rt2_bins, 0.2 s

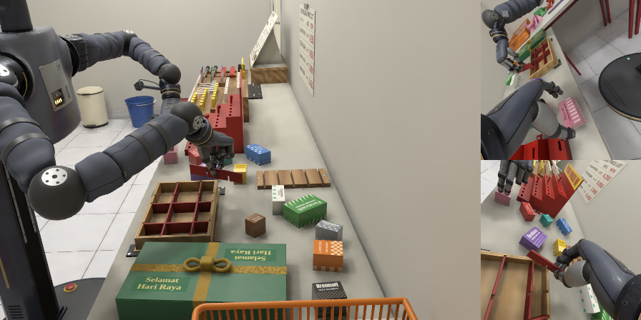R 520 -75 86, 6 12 -99, 41 90 14, 1, tips 15 39 124, 23 55 125, 6 55 125, -10 41 62, -21 40 56. L 352 206 66, 0 0 -100, -12 99 0, 79, tips 15 0 125, 23 -94 126, 7 -94 125, -10 -40 66, -22 -39 59. Base. Camera 629 -1097 535, -4 92 -38, 100 2 -4

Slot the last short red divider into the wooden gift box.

0 106 118 128 126 129 157 255 128 128 128 128 128 128 128 128 128 128 128 128 128 128 128 128 128 128 128 128 128 45 128 128 128 128 128 128 128 128 128 128 128 128 128 128 128 128 128 128
